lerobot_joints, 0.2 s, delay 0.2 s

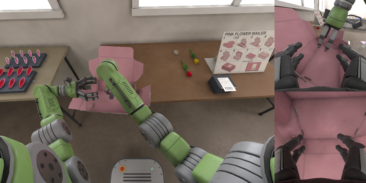R joints -40 12 59 41 34 -126 -4, 529 118 858, 24 -3 -97, 8 100 -1, 94, tips 18 -55 147, 18 55 147, -18 54 147, -18 -54 147. L joints 37 1 67 16 130 -141 46, 526 250 898, 27 -94 -21, -96 -28 2, 100, tips 18 58 147, 18 -58 147, -18 -58 147, -18 58 147. Torso joints 627. Base. Head 0 55. Camera 105 3 1463, 57 0 -82, 0 -100 0
{"right_j1.pos": -39.8, "right_j2.pos": 11.5, "right_j3.pos": 58.7, "right_j4.pos": 41.1, "right_j5.pos": 34.0, "right_j6.pos": -126.1, "right_j7.pos": -4.0, "right_grip.pos": 74, "right_thumb_x.pos": 18.4, "right_thumb_y.pos": -55.0, "right_thumb_z.pos": 147.2, "right_index_x.pos": 18.4, "right_index_y.pos": 54.6, "right_index_z.pos": 147.1, "right_middle_x.pos": -18.4, "right_middle_y.pos": 54.4, "right_middle_z.pos": 146.9, "right_ring_x.pos": -18.4, "right_ring_y.pos": -54.2, "right_ring_z.pos": 146.9, "left_j1.pos": 37.3, "left_j2.pos": 1.3, "left_j3.pos": 67.4, "left_j4.pos": 15.7, "left_j5.pos": 130.0, "left_j6.pos": -141.3, "left_j7.pos": 45.7, "left_grip.pos": 79, "left_thumb_x.pos": 18.3, "left_thumb_y.pos": 57.9, "left_thumb_z.pos": 146.6, "left_index_x.pos": 18.4, "left_index_y.pos": -57.9, "left_index_z.pos": 147.2, "left_middle_x.pos": -18.4, "left_middle_y.pos": -57.6, "left_middle_z.pos": 146.9, "left_ring_x.pos": -18.4, "left_ring_y.pos": 57.7, "left_ring_z.pos": 147.0, "t1.pos": 627.3, "forward.pos": 0.0, "left.pos": 0.0, "turn_left.pos": 0.0, "pan.pos": -0.1, "tilt.pos": 55.0}

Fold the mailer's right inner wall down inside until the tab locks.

{"right_j1.pos": -36.8, "right_j2.pos": 17.7, "right_j3.pos": 46.5, "right_j4.pos": 35.8, "right_j5.pos": 32.6, "right_j6.pos": -114.6, "right_j7.pos": -11.5, "right_grip.pos": 80, "right_thumb_x.pos": 18.4, "right_thumb_y.pos": -58.3, "right_thumb_z.pos": 147.0, "right_index_x.pos": 18.4, "right_index_y.pos": 58.2, "right_index_z.pos": 146.9, "right_middle_x.pos": -18.4, "right_middle_y.pos": 58.0, "right_middle_z.pos": 146.7, "right_ring_x.pos": -18.4, "right_ring_y.pos": -57.9, "right_ring_z.pos": 146.6, "left_j1.pos": 37.3, "left_j2.pos": 1.2, "left_j3.pos": 67.5, "left_j4.pos": 15.6, "left_j5.pos": 130.3, "left_j6.pos": -141.5, "left_j7.pos": 45.8, "left_grip.pos": 80, "left_thumb_x.pos": 18.3, "left_thumb_y.pos": 57.6, "left_thumb_z.pos": 146.5, "left_index_x.pos": 18.4, "left_index_y.pos": -58.3, "left_index_z.pos": 147.1, "left_middle_x.pos": -18.4, "left_middle_y.pos": -58.0, "left_middle_z.pos": 146.9, "left_ring_x.pos": -18.4, "left_ring_y.pos": 58.0, "left_ring_z.pos": 146.9, "t1.pos": 627.5, "forward.pos": 0.1, "left.pos": 0.0, "turn_left.pos": 0.0, "pan.pos": -0.1, "tilt.pos": 55.0}
